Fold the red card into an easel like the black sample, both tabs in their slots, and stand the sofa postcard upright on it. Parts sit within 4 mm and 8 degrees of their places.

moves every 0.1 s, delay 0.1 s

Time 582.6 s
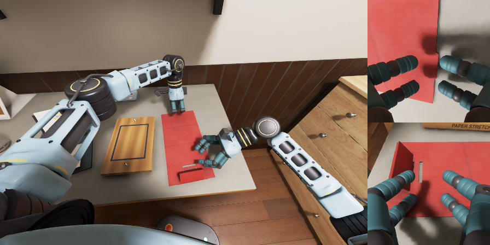C550 R517611302417554484481500598034t519475631i519525631m481526631r481475631e604597248 L493618361505597476481524595023t519520609i519481609m481480609r481520609e443558315 E513550

L501503493
L501501492
L502500493498500500500
L502499494495500499500
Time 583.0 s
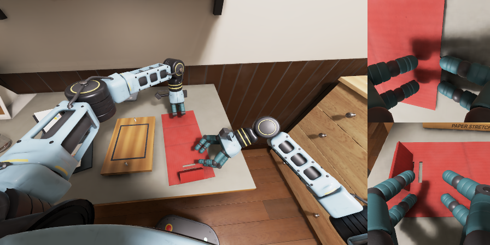C550 R518611302417554484481500598034t519475631i519525631m481525631r481474631e604597249 L494619359505597477481523595023t519520609i519481609m481480609r481520609e441558315 E513550

L502497495490500498500t500499500r500499500
Rr500501501 L501495496486500497500
L501493496484500497500
L502491495486500498500t500497499r500497499
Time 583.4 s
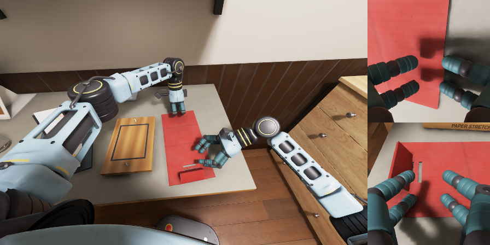C550 R518611302417554484481500598034t519475631i519525631m481525631r481474631e604597248 L494618358507594467482534592025t519522610i519481609m481480609r481522610e447559314 E513550

L502488494490500498500t500496498r500496499
Rm500502501r500502501 L503485493493500499500
L503483491t500494498r500495498
Rm500503501r500503501 L504480488r500494498
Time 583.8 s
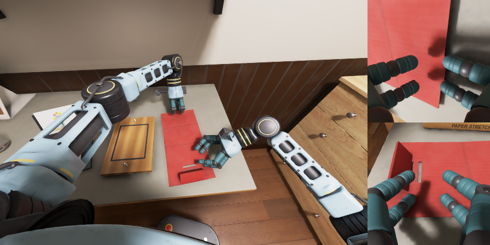C550 R518611302417554483480500598034t519475631i519525631m481524631r481473631e604597248 L494614357509590457482544588026t519523610i519481609m481480609r481523610e452558314 E513550

L505478485t500493497r500493498
R500510499m500505502r500504501 L505476483t500494497r500494498
Rm500507502 L504476482501501500500t500495498r500495498
Rr500505500 L504477480503501500500t500498500r500497499
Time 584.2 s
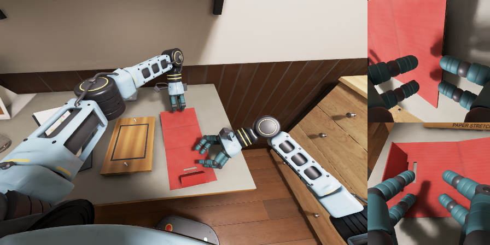C550 R518611302418554483481501598034t519475631i519525631m481522630r481473632e604597249 L495607354508589456482545588020t519517608i519481609m481480609r481518609e446556315 E513550

Rm500507502 L504478478506500501500t500502501r500502500
Rm500508502r500505500e499502498 L505479475507500501500t500503501r500503501e470486498
L506482469508500502500t500503501r500503501
Rm500509502 L506486465508500501500
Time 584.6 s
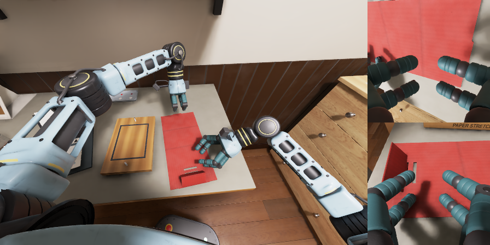C550 R518611302417554483481501598034t519475631i519525631m481523631r481473632e604597249 L496600347507592462482538591021t519518608i519481609m481480609r481518608e436552315 E513550

Rr500506500 L507492461507500501500
R499509501m500510502r500506499 L507497459506500501500
R499508501 L508504458
Rm500511502 L507511461502500501500
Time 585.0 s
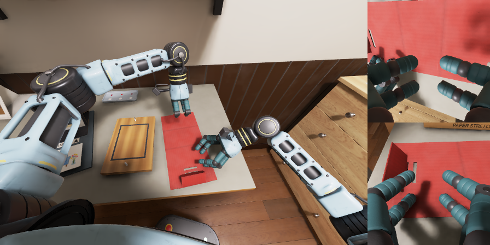C550 R518611302417554483481501598034t519475631i519525631m481523631r481473632e604597249 L499598334506596471482530594022t519519609i519481609m481480609r481519609e428550314 E513550

Rr500507499 L504514476503500501500
Rm500512502 L500515495505500501500t500496500i500504500m500505500r500496500
L497514515509500501500t500497498i500505497m500505497r500495497
Rm500513502 L495512525511500502500t500496500i500504500m500504500r500496500
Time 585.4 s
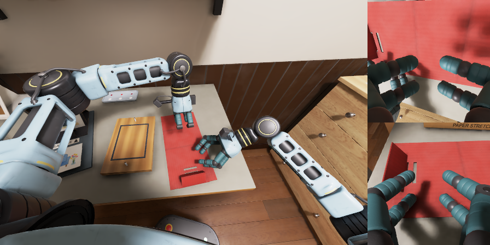C550 R518611302417554484481501598034t519475631i519525631m481523631r481474631e604597249 L500602327505597475481525595019t519517609i519482609m481482609r481518609e426551313 E513550

Rr500507499 L496508523509500502500t500497498i500505497m500505497r500495497
Lt500501501i500499501m500500501r500501501
Rm500514502 Lt500498499i500504499m500505498r500496499
L499501502501500500500t500500501i500499502m500499501r500501502
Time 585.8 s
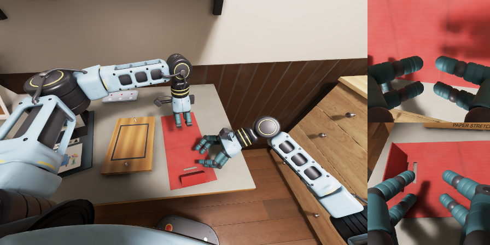C550 R518611302417554484481501598034t519475631i519525631m481523631r481474631e604597249 L499604334503599484481516597013t519515608i519486607m481486608r481514607e427551313 E513550

Rm500515502r500508498
hold
R499504502t500488500i500512500m500528500r500495499 L499501504t500505501i500494501m500494501r500506501
R499497502t500479500i500520500m500541497r500483500 L498503509
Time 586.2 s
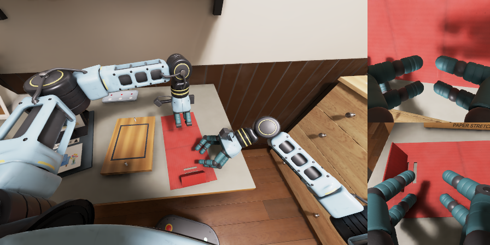C550 R518611302417554484481501598035t519474631i519526631m481524631r481474631e604597249 L499604334503599485481515597013t519515609i519485609m481486608r481515609e427551313 E513550

R498490505500501500500i500518500m500544495r500479500 L496504515499500500500
R497486509500502501500m500536493r500483500 L495504518
R496485511501504502500m500503499r500492500 L495503517499499500500
R496490512501507503500m500485503 L495503516
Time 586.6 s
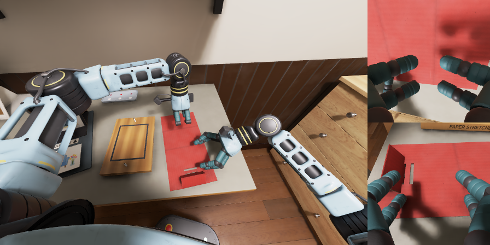C550 R517608303417554485482501598073t519455631i519544631m481566627r481455631e603596249 L498605337503599483481517597023t519519609i519480609m481481609r481520609e427551312 E513550

R496495513500510504500m500481504 L496504516499499499500
R497499514500512505500 L496505518
R497501514500513505500m500493501 L496505518
R497501513500513505500 L496505518499500500500
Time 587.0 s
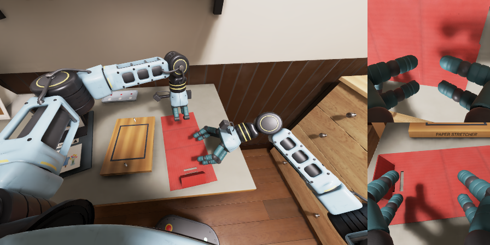C550 R516606308414550494493500600075t519454631i519545631m481548631r481454631e603597248 L496607344504598482480518596023t519520609i519480609m481481609r481520609e429552313 E513550

R496501512500512505500 L495504517
R496501512500512505500 L495504517
R497503510500510505500 L496504518500500500500
R498507506500507503500 L496504518
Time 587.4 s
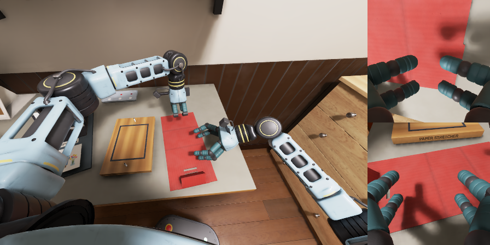C550 R515606313411546506506500600075t519454631i519545631m481546631r481454631e603599246 L495608349504598481480519596023t519520609i519480609m481481609r481520609e432553313 E513550

R499511502 L496504518499500500500
R500512500 L496504517
R500512499 L496503514499499500500
R500512499 L497502509
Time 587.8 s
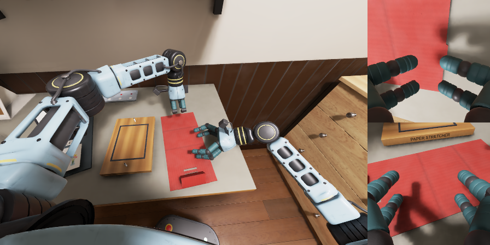C550 R514610314411544509511501599075t519454631i519545631m481546631r481454631e602601244 L494609356504598479480521596023t519520609i519480609m481481609r481520609e436554314 E513550

R499509499
R500507498r500501500
hold
R500507499
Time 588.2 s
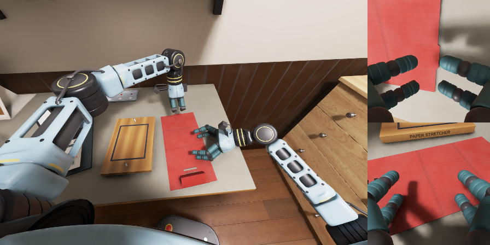C550 R514611315410543510511500599075t519454631i519545631m481547631r481454631e602601244 L493610358504598479479521596023t519520609i519480609m481481609r481520609e437554314 E513550

hold
hold
Rm500498501 L500511500498500499500
R500508499 L500522500497500499500
L500529500497500499500
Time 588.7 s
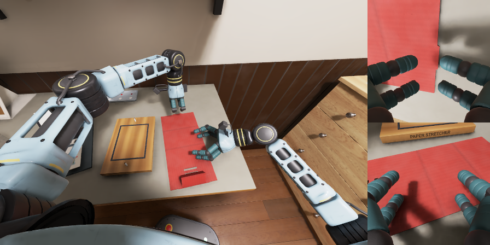C550 R515611315410543510511500599075t519454631i519545631m481547631r481454631e602601245 L493613358504597478480523595023t519520609i519480609m481481609r481520609e438555315 E513550

L500527499
L500519497
R499509499 L501510494
L501503492
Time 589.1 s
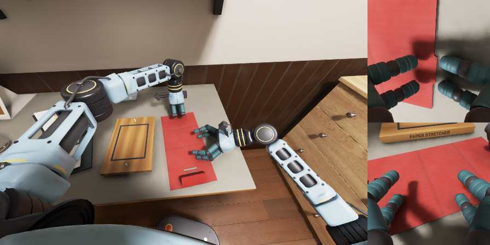C550 R515611315410543510511500599075t519454631i519545631m481546631r481454631e602601244 L493619357505597477480524595022t519519609i519480609m481481609r481519609e439558315 E513550

Rm500497500 L502502491499500500500
L501500492497500499500
L501499494495500499500
Rm500497501 L501497495490500498500
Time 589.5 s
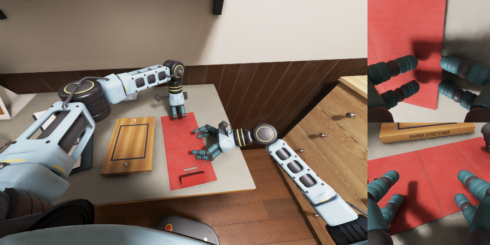C550 R515611315410543510511500599075t519454631i519545631m481546631r481453631e602601244 L494619355505597475480525595024t519520609i519480609m481481609r481521609e438559314 E513550

L501495496486500497500
L501493496484500497500
L501491496484500497500r500498500
L501488496486500497500t500497499
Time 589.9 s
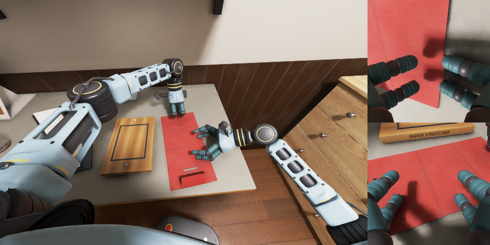C550 R515611315410543510511500599075t519454631i519545631m481545631r481453631e602601244 L494617355508592461481540589026t519522610i519480609m481481609r481522610e444559314 E513550

Rr500502501 L501485495488500497500r500496499
L502483493t500496498
Rm500499501r500503501 L502482492t500495498r500495498
L503480489t500494498
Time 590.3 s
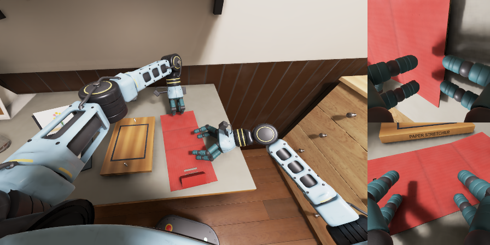C550 R515611314410543510511500599075t519454631i519545631m481545631r481452631e602601244 L494612354511587452481549585026t519522610i519480609m481481609r481522610e449558314 E513550

Rr500504501 L503481488499501500500t500494498r500494498
Rr500505501 L503486489t500494498r500494498
R499509499m500501500 L503492492t500494498
Rr500506501 Lt500495498
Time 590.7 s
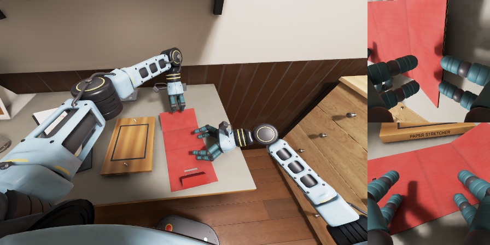C550 R515611314410543510511500599075t519454631i519545631m481544631r481452631e602601244 L494607352510587452482549585023t519519609i519480609m481481609r481519608e446556314 E513550

Lr500496499
Rr500506501 Lr500497500
Rm500501500r500507501 Lt500498500r500498501
Lt500499501r500499501
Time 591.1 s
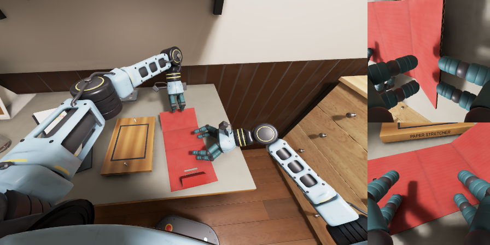C550 R515611314410543509510500599075t519454631i519545631m481545631r481452631e602601244 L494606352510587452482549585021t519517608i519480609m481481609r481518607e446556315 E513550

Rm500502500 L503501495r500499502
Rr500508501 L504496490500500500500t500500501r500500502
L505490485501499500500t500500501
Rm500502501 L506485479503499501500t500500501r500500502
Rr500509501 L507484475504500501500
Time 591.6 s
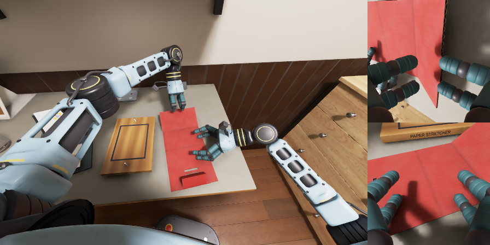C550 R515611314410543509510500599075t519454631i519545631m481545631r481453631e602601244 L495603350511588454480548586022t519519608i519480609m481481609r481519608e442555315 E513550

L508485470505501501500
Rm500503501 L509487467506501501500t500500502r500500502
Rm500502500 L509491464507500502500r500501503
Rm500502500r500509501 L510495462508500502500
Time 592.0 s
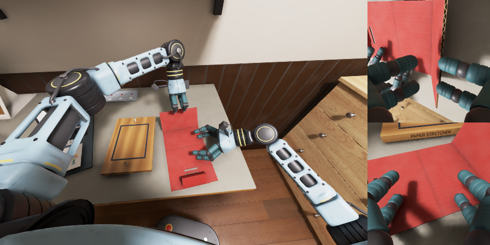C550 R515611315410543510511500599075t519454631i519545631m481546631r481454631e602601245 L497597342509592461480540590020t519517607i519480609m481481609r481517607e434552314 E513550

L510500460508500502500t500503504r500503504
L510505459507500501500t500504504r500504505
R499508501 L509512459505500501500t500505504r500506505e485499496
L508517464503501501500t500506504
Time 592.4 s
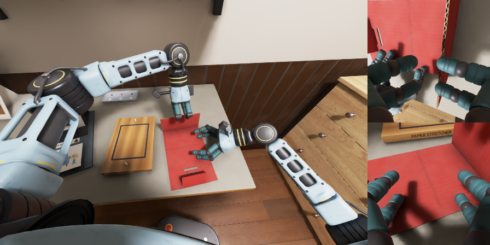C550 R515611315410543509510500599075t519454631i519545631m481547631r481455631e602601246 L500597330507595471479530593020t519516607i519480609m481481609r481516608e427551314 E513550

R499507502m500499500r500507500 L505520479504501501500t500506505r500507505
Rm500499500 L501520497505500502500t500507505r500508505
Rm500498500 L496519515507500502500t500508505r500509505
Rr500505500 L493519529508500502500t500511506r500511506
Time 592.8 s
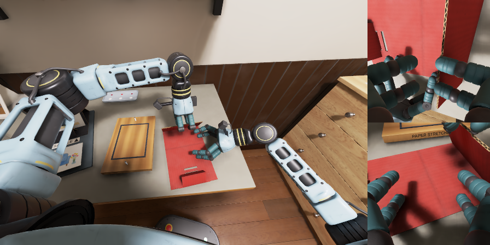C549 R515611315410543509510500599075t519454631i519545631m481548631r481457631e602601247 L501600325505597478478523595021t519517609i519480609m481481609r481517608e426551314 E513550

Rm500497500 L491517537507500501500r500508504
Rr500505501 L491511538506500501500t500501500
L490513537t500501499i500505497m500505498r500492495
L491517535t500499498i500506497m500505497r500490494
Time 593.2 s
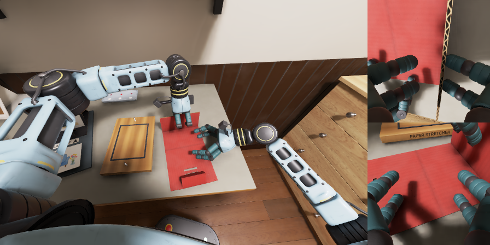C550 R515610315410543510511500599075t519454631i519545631m481545631r481454631e602601245 L498605336504599484478517596027t519524612i519481609m481481609r481523612e427552313 E513550

Rm500500501 L493515525t500499498i500506497m500505497r500490494
L496509514t500497498m500503498
Rm500501501 Lt500497498m500503499r500496498
Lt500496499i500494503m500495503r500505503
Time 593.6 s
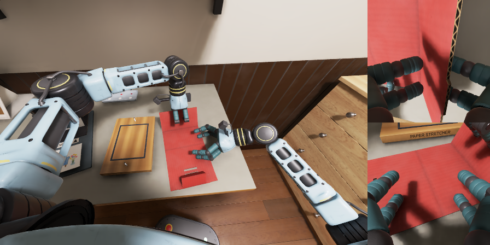C550 R515610315410543510511500599075t519454631i519545631m481545631r481454631e602601245 L496609342503599484478516596019t519522609i519487606m481486606r481514606e428553313 E513550

Lm500494503r500506503
R499507500 Lt500499500
hold
Rm500501500 L499501501
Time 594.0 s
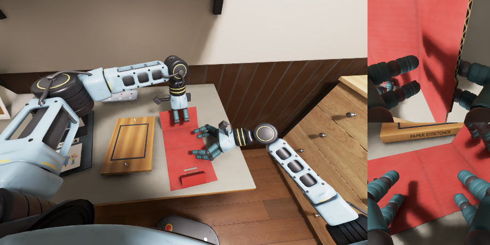C550 R515610315410543510511500599075t519454631i519545631m481545631r481455631e602601245 L496609342503599485478516596023t519520609i519481609m481481609r481519609e428553313 E513550

hold
L499501502
hold
Rm500501500
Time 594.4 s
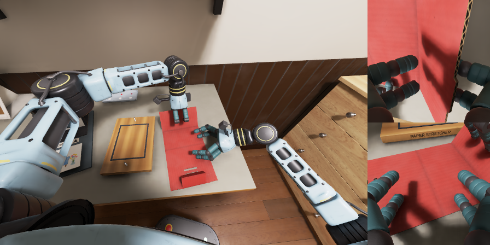C550 R515610315410543510511500599075t519454631i519545631m481545631r481455631e602601245 L496609343503599485478516596023t519520609i519481609m481481609r481519609e428553313 E513550

hold
Rm500502500r500505500
hold
R499503500
R499496500
R502492498500497499500r500504501
R507489493500490499500
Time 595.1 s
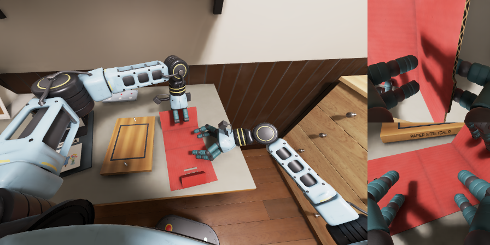C550 R515610314411544509510500599075t519454631i519545631m481546631r481458631e602601245 L496609343503599484478516596023t519520609i519481609m481481609r481519609e428553312 E513550

R512489487500484499500m500499500r500497500
R515492483500480499500m500499500
R515493480500480499500r500496499
R514495475500481499500e505491505
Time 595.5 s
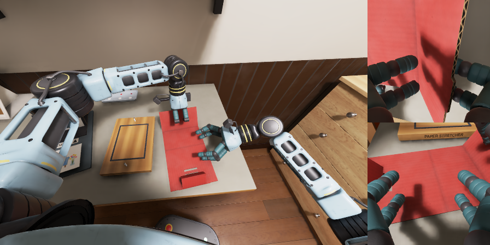C550 R519607309411545493492500600075t519454631i519545631m481546631r481456631e603598247 L496609342503599485478516596023t519520609i519481609m481481609r481519609e428553312 E513550

R511496469500485499500
R507498464
R503502464
R500507470
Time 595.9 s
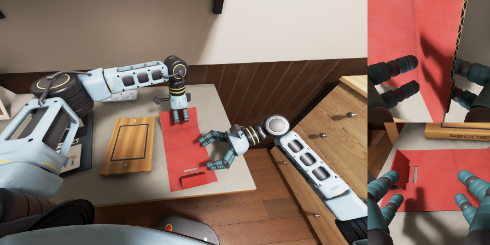C550 R522606299413546482479500598075t519454631i519545631m481546631r481454631e607597243 L496609342503599484478516596023t519520609i519481609m481481609r481519609e428553312 E513550

R498512479
R498514489
R498514495 L500498497t500499499i500502499m500502499r500498499
R499512498 L501494493t500497498i500505497m500505497r500495497
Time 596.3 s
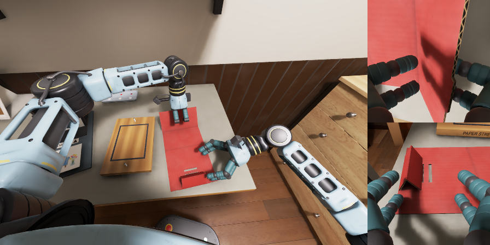C550 R521610294413546481479500598075t519454631i519545631m481546631r481454631e608598239 L496609342503599484478516596023t519520609i519481609m481481609r481519609e428553312 E513550

R500509499 L502490488501500500500t500498499i500503499m500502499r500498499
L503490483503500501500t500495497i500508495m500508496r500492496
L504492481505500501500t500492495i500512492m500512492r500487492
Rr500499501 L504495481505500501500i500511492r500488492
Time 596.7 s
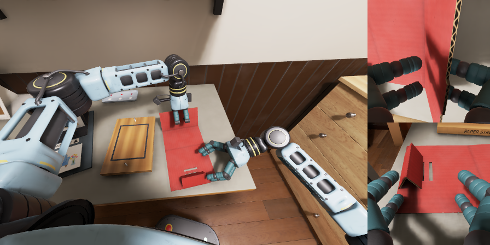C550 R522611295413545481479500598075t519454631i519545631m481547631r481455630e608598240 L497607338503599487478513597009t519514606i519489604m481489604r481512605e427552313 E513550

Rm500499500 L503497485505500501500t500493497i500508497m500508497r500491496
L502499490t500503503i500491508m500492508r500508507
Li500489509m500489509r500510508
Lt500505504i500489508m500488508r500510508
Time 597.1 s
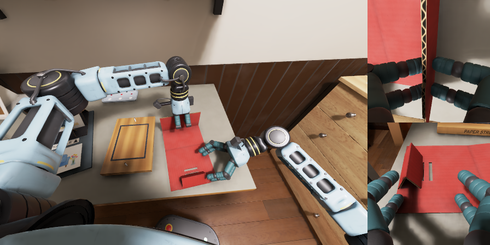C550 R522611295413545481479500598075t519454631i519545631m481546631r481454631e608598240 L498606335502600492478508597010t519514608i519488608m481488608r481513608e425551312 E513550

Rm500499501 Li500496502m500496502r500507505
Li500500499m500500499r500501500
Lr500497498
Lm500502499
Rm500498501r500499501 L501499500
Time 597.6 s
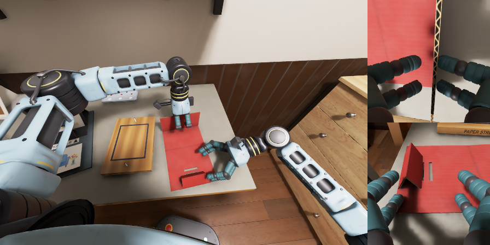C550 R522611295413545481479500598075t519454631i519545631m481546631r481454631e608598240 L498606335502600492478509597015t519516610i519484609m481484609r481516610e425551312 E513550

Lt500499500
Lr500499499
Lt500499499
Lr500498498
Rm500498500 Lt500499499r500499499
Rr500499500
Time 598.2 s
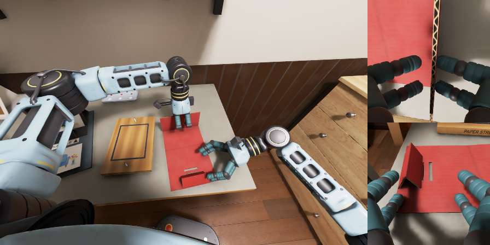C550 R522611295413545481479500598075t519454631i519545631m481546631r481454631e608598240 L498606335502600492478509597015t519515609i519484609m481485609r481515609e426551312 E513550

Li500505500m500505500r500495500
L500501501501500500500
L500502503i500505500m500505500r500501500
L498503507502500501500i500505500m500505500r500502500
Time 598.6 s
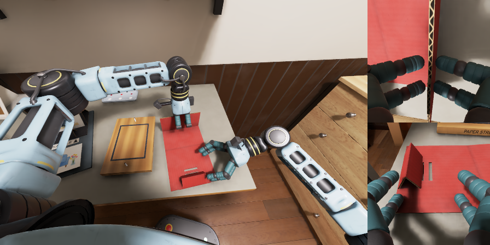C550 R522611295413545481479500598075t519454631i519545631m481546631r481454631e608598240 L498606335502600492478508597010t519515609i519489609m481490609r481513609e426551312 E513550

L497503511503500501500i500505500m500505500
L497503512i500505500m500505500
L498501509t500499500i500501499m500501499r500498499
L499500505t500497498i500503497m500503497r500494497
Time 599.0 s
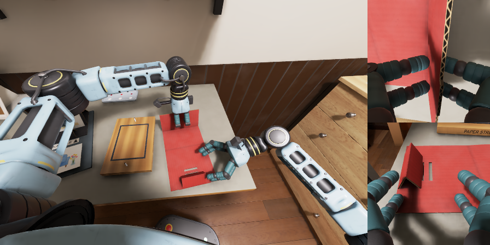C550 R522611295413545481479500598075t519454631i519545631m481546631r481454631e608598240 L497607339501600495478506597005t519515609i519494609m481494609r481515609e426551312 E513550

L500497502t500495496i500506494m500506494r500491494
L501493499501500500500t500494496i500507494m500507494r500490494
L501489496502500500500i500506496
L502484492504500501500t500496499i500505498
